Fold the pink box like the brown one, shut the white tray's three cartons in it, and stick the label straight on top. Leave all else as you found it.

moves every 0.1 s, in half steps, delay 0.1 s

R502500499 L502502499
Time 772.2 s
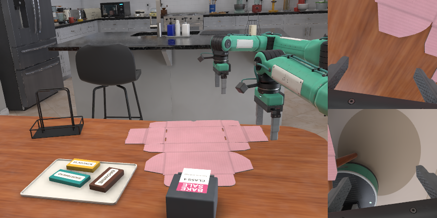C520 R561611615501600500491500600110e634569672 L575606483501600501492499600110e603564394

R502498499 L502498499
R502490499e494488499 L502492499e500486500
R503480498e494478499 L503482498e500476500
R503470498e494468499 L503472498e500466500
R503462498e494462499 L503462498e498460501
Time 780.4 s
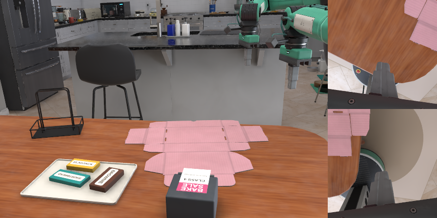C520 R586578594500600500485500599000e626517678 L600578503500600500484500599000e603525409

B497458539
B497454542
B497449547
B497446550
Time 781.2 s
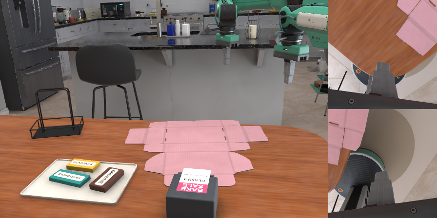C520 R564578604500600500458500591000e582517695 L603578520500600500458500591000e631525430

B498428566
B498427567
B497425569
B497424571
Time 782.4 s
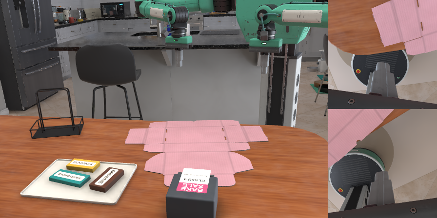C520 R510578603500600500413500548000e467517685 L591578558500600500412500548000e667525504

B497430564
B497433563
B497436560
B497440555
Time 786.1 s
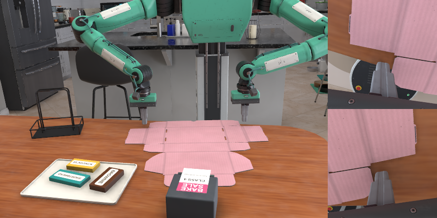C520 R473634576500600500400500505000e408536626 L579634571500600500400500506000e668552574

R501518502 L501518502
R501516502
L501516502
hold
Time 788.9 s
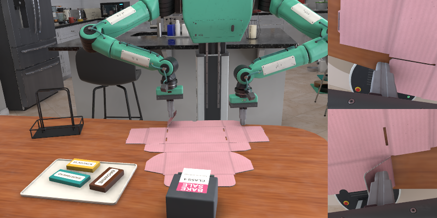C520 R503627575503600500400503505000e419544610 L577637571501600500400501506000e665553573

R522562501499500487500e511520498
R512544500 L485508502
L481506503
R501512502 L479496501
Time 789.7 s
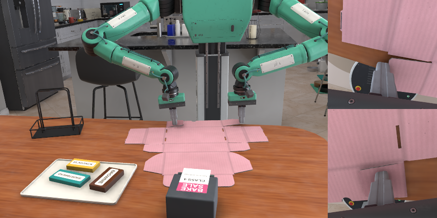C520 R506635575509600499401509505000e421548610 L576633571502600500400502506000e664552573

L467460504
L460462504
L456466504e474484481
L453474504
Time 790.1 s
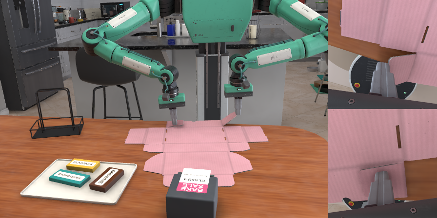C520 R506635575509600499401509505000e421548610 L571624572502600500400502506000e661550570

L453482504
L453492504
L454500503499500503500
L453512504
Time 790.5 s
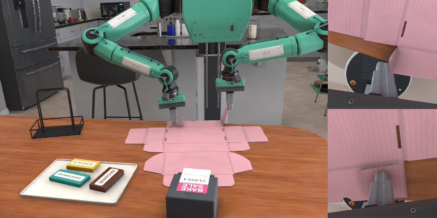C520 R506635575509600499401509505000e421548609 L562619572501600500400501506000e654548567

L453514504
L456522504499500503500
L460532504499500506500
L467540504500500507500e478516502
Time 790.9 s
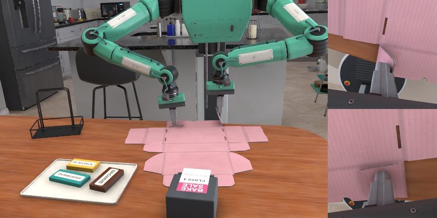C520 R506635575510600499401510505000e421548610 L552623573500600500400500506000e645552566

R504510502 L472542501499500510500
R504500502 L478540502500500512500
R499486503 L483538503501500513500
R489476502 L489532502
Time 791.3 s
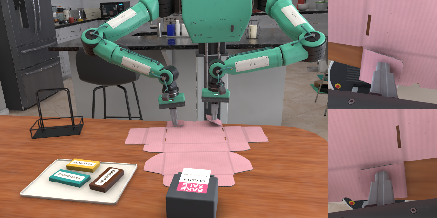C520 R506634575510600499401510505000e421548610 L546631573493600501400493506000e641557567

R479476504 L495526503
R483486503 L497516502
hold
L501508502
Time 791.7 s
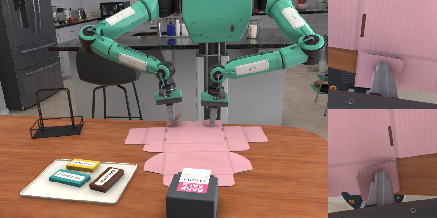C520 R503630575510599499401510505000e418545612 L545634573490599501401490505000e641560569

hold
hold
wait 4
L503504501
L518488498
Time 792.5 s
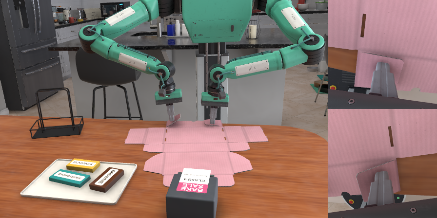C520 R503630575510600499401510505000e418545612 L545634573490599501401490505000e641560569

R497498502 L535468495500502500500
R478478502500500504500 L551452494500502496500e542456488
R454460503500500512500 L560450498498502489500
R431464503500502514500 L573464496499500487500
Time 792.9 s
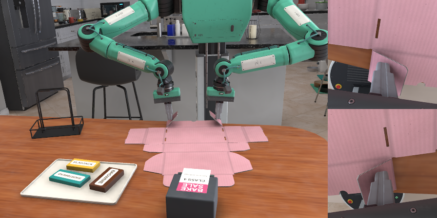C520 R500627575508600499400508505000e417544613 L552627572492600501401492506000e647556568

R422484497501502513500 L578484489500500488500
R434496463501500509500 L565498457499500491500
R452502428 L545504425e523470495
R465508406e513490468 L529508404501500497500e508470490
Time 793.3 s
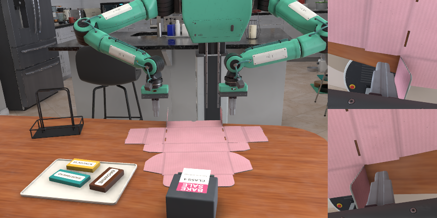C520 R486623570500600500400500505000e412538618 L566623566499600499400499507000e657549568

R470508403 L521508399
R471506405 L519506403
R471506405 L519506403
R471506405 L521506402
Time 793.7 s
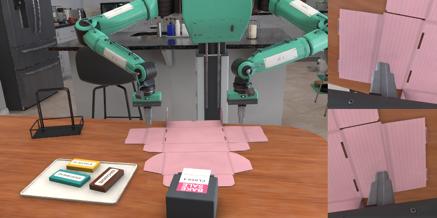C520 R479625550500600500400500505000e415537611 L571625545500600500400500507000e658545567

R472506404 L522508401e480486487
R473512408 L521514406e475490487
R475522419 L519522417e472500489
R483540451 L513538449e475514497
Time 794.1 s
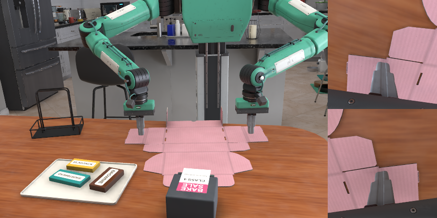C520 R472628528500600500400500505000e424540601 L575628522500600500400500507000e653544565

R491552482 L509552480e479520501
R497550499 L504552500
R499540503 L502540503500500500500
R501522502 L501522502
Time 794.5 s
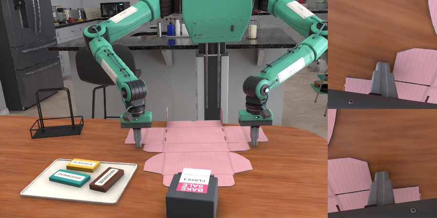C520 R470636525500600500400500505000e427543599 L576636519500600500400500507000e650548565

hold
hold
R513508501 L488510503
R524506501e509496487 L476506503
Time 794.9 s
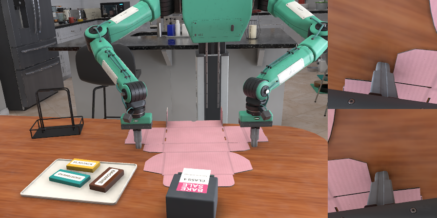C520 R470637525500600500400500505000e428544599 L576637519500600500400500507000e649549565

L473504503
R517504501 L485502502
L493494504
L496484505
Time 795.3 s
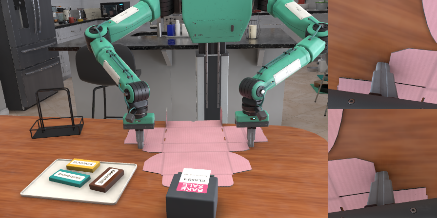C520 R472637525499600500400500506000e428544597 L573637519501600500400501506000e647549565

L493472504
L488464503
L483460503
L476458503
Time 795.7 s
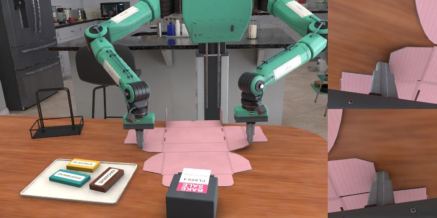C520 R473637525499600500400499506000e428544597 L572631519501600500400501507000e648547564

L470460505
L463464505e480478487
L460470504
L458478505
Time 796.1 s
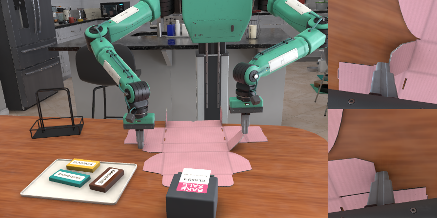C520 R473637525499600500400499506000e428544597 L566622520501600500400501506000e646543562

L458488505
L457496506
L454508506
L452522507
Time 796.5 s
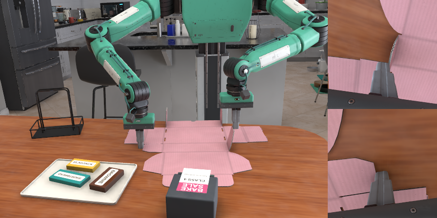C520 R473637525499600500400499506000e428544597 L557618520500600500400500506000e640541560

L456530504499500503500
L460532504499500506500
L467538504500500507500e470516505
L473542503499500510500e475518506
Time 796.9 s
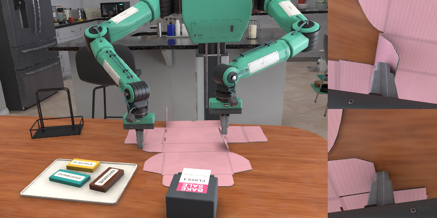C520 R473637525500600500400500506000e428544597 L548625521498600500400498507000e631546561

L476554503500500512500e481528512
L479562504501500513500e482536513
R512504504 L488544503
R517504504
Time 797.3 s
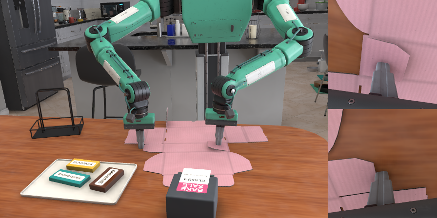C520 R473637525500600500400500506000e428544597 L543635521490600501401490506000e627552563

R518494503
R520484502
R522470501
R526462500
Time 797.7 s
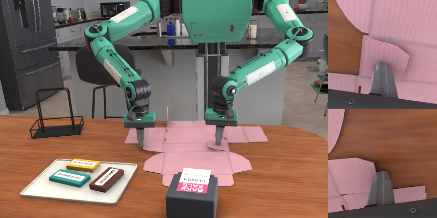C520 R474634525499600500400499506000e428543597 L543635521490600501401490506000e627552563

R529460501
R533460500
R540464500
R545468500
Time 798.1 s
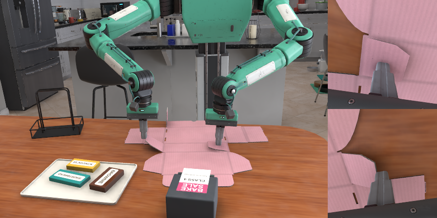C520 R477626525499600499400499506000e427540597 L543635521490600501401490506000e627552563

R548474498
R547482499e517490478
R544486498
R542490499
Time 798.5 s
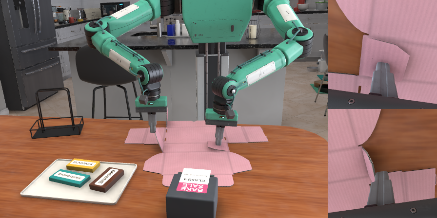C520 R486620524500600500400500505000e429539594 L543635521490599501401490506000e626552563

R545502500
R549512500
R547526499501500497500
R543534497500500496500
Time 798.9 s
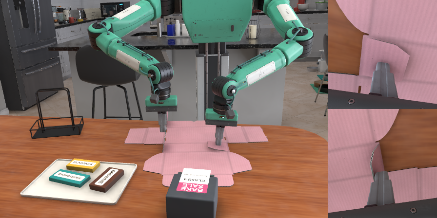C520 R496622524501600500400501505000e435541589 L543635521490599501401490506000e626552563

R534540497498500494500
R531542500499500491500 L498512501
R524542501500500488500 L499500503
R519538500500500488500e510518501 L504488502
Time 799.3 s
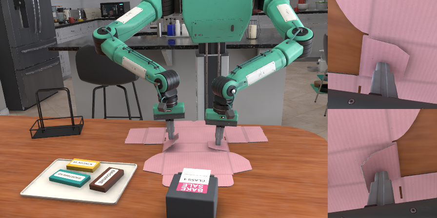C520 R502629523505600499400505506000e438545588 L543635521490599501401490506000e626552563

R512532500499500491500e508508497 L513478501
R508524502e510508496 L523474499498500501500
R505514504e506506498 L520484502
Re505502497 L510494501
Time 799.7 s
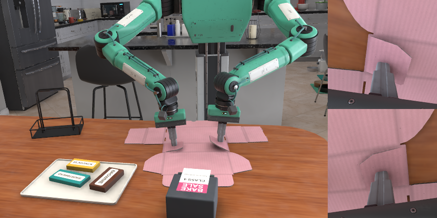C520 R504634523511599499401511506000e440548589 L546630521490599500401490507000e630550562

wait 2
L501502502
hold
R504506502
R499504503
R486486504
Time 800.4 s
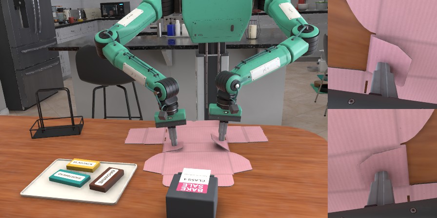C520 R504634523511599499401511506000e440548589 L546630521490599500401490507000e631549562

R468468506501500502500 L506498501
R451450505500500507500 L524478501500500496500
R442448506500500512500 L549460500500500488500
R426460507500500514500 L576462497499500487500
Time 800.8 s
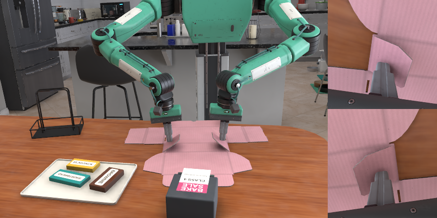C520 R499629524509600500401509506000e435545591 L548629521491600501401491507000e633548562

R421480514501500513500e467468519 L585476496499500487500
R456494549501500509500 L560470493
R505500587500500504540 L519454488500500496536
R541504602 L485454488e481470486
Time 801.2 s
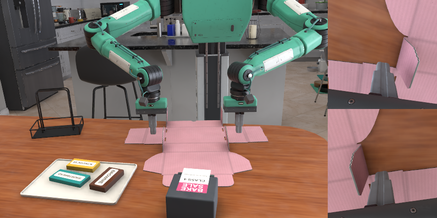C520 R485623528501600500400501506000e427539596 L562621520499600500400499507000e643543562

R560504592 L467464485e464472485
R583510568 L455482481
R601516547502500499540 L451496479
R599524532502500499540e548526460 L466502488
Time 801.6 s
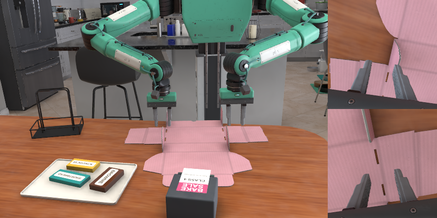C520 R496624546500600499400500506040e425541600 L556613516500600500400500507036e637538559

R583534526500500500531e548524463
R555544520
R526552512
R505550504
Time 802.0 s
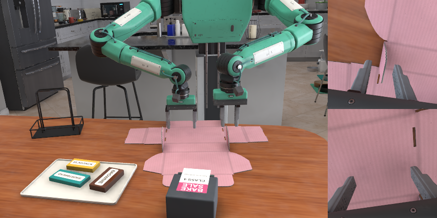C520 R513630552500600500400500506092e435548593 L552614514500600500400500507036e632539559

R501544502
R500526500
hold
hold
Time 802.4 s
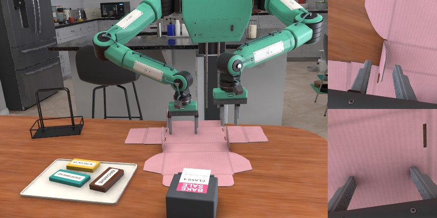C520 R514636552500600500400500506092e437551593 L552613515500600499400500507036e632539559

hold
hold
hold
L501502497
hold
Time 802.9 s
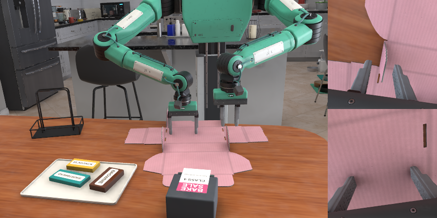C520 R514636552500600500400500506092e437551593 L552613515500600500400500507036e632539559

L501502497
hold
hold
hold
L497520499501500494500
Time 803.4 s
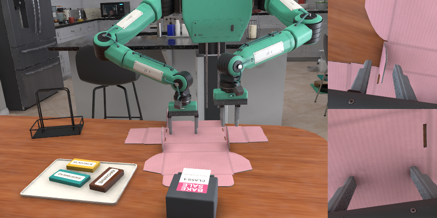C520 R514636552500600500400500506092e437551593 L552613514500600500400500507036e632539559

L496538500500500488500
L494546502
L498542501500500496500
L503528501
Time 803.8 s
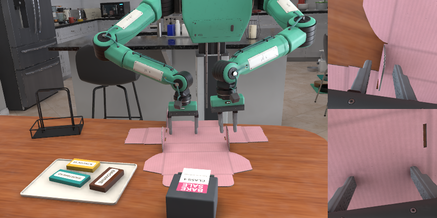C520 R514636552500600500400500506092e437551593 L551620514505600500400505506036e627541559

hold
hold
L500502500500500500497
hold
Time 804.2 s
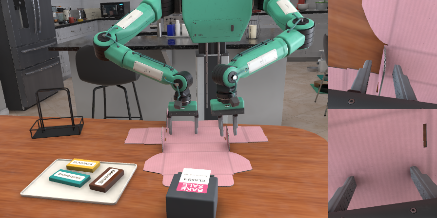C520 R514636552500600500400500506092e437551593 L551622515506600500400506507035e626543560

L500502500500500500497
L502502499
L502502499500500500497
hold
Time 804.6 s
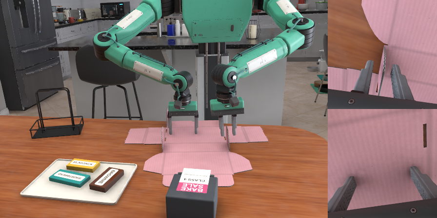C520 R514636552500600500400500506092e437551593 L551622515506600499400506507027e625543560

L500502500500500500497
hold
L502502499500500500497
hold
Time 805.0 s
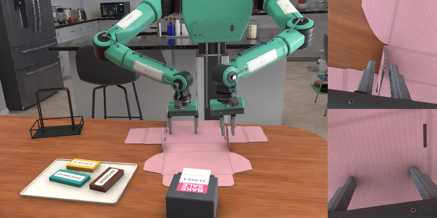C520 R514636552500600500400500506092e437551593 L551622515506600499400506507021e625543560

L502502499500500500497
hold
L500504500500500500497
hold
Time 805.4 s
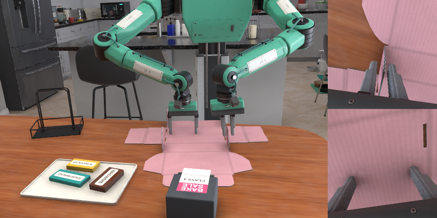C520 R514636552500600500400500506092e437551593 L551622514506600499400506507015e625543560

L500502500501500502497
hold
L502502499500500500497
hold
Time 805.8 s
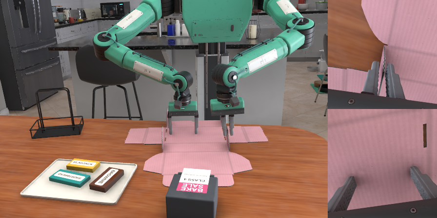C520 R514636552500600500400500506092e437551593 L551622514506600500400506507008e625543560

L503504501500500500497
hold
L501502502
L500496512496500498500
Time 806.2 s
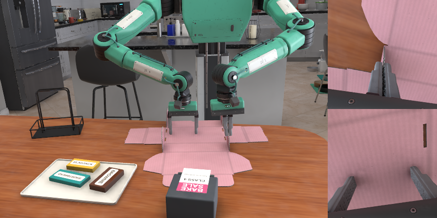C520 R514636552500600500400500506092e437551593 L551622514506600499400506506002e626543560

L501488523492498495500
L499484536489494493500e515478493
L499486543489492493500e513478494
L499490550489490493500
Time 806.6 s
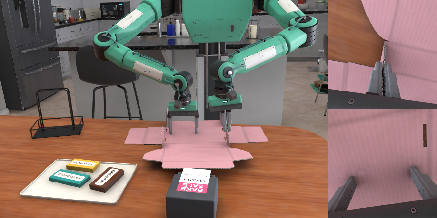C520 R514636552500600500400500506092e437551593 L551620519509599492400509503003e628541559

L499496555488488496500
L499502558487486499500
L499510558487484501500
L499520555486482504500
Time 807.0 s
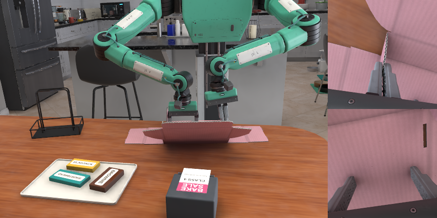C520 R514636552500600500400500505092e437551593 L550618529512598483401511494003e631540559

L499526550488484507500e513516506
L499530543489486509500e513516506
L498530534490488511500e514518508
L498528527490490511500e513518509
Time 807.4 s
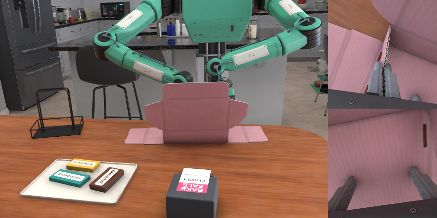C520 R514636552500600500400500505092e437551593 L550622538510596474401506484003e633543560

L498528520492492510500
L501536509
L503544493
L505552482
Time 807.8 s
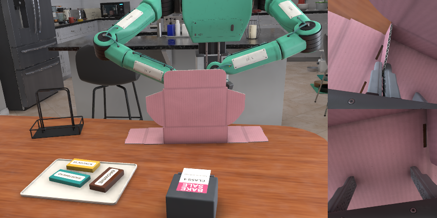C520 R514636552500600500400500505092e437551593 L550628542507595469402501480003e634548562

L508554479
L509552480
L508546483
L506532487e493502500
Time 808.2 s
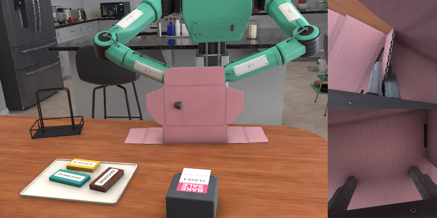C520 R514636552500600500400500506092e437551593 L550634539505595470402499480003e634551564

L506520491
hold
hold
R499490503500502500478
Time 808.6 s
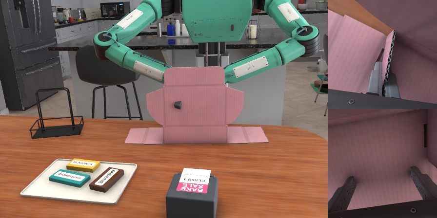C520 R514636552500600500400500506092e437551593 L550635539505595470402499480003e633551564

R498458504497502502460
R496436505482500502460
R491438513469500503478
R488450519463498505500e463474524
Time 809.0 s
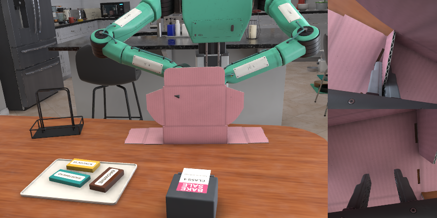C520 R513627553499600492400500507036e434548594 L550635538505595470402499480003e634551563

R488462519463498505500e469480522
R490466518461498506500
R488470519461498506500
R488474519463498505500
